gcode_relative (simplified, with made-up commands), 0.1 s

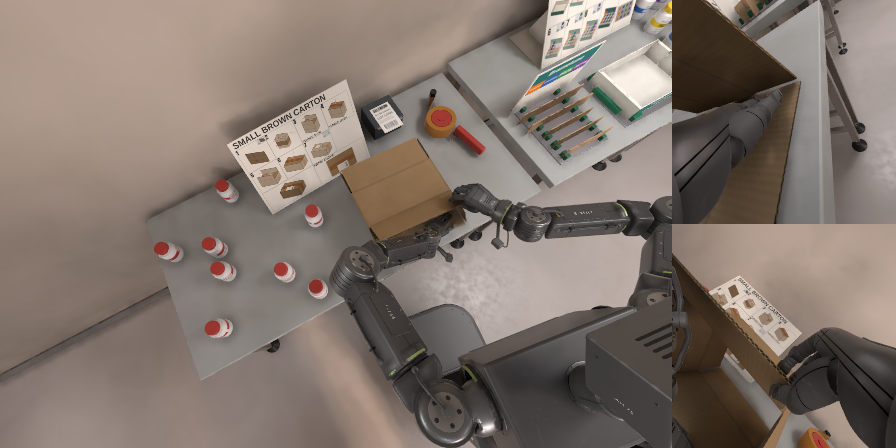R 479 -86 201, 49 30 -82, 70 42 58, 0, tips 13 34 103, 18 47 104, 2 43 103, -10 42 102, -23 43 92. L 441 -63 -8, -6 -8 -100, -63 77 -2, 25, tips 46 -87 63, 22 -121 81, 7 -129 86, -15 -122 81, -34 -104 70. Base. Camera 243 291 1061, 32 -4 -95, -34 -94 -8

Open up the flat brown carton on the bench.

T1 G91 G1 X-0.7 Y-19.3 Z-0.5
T2 G91 G1 X0.0 Y0.0 Z0.0 A0.0 B-0.1 C-0.1 S21.9
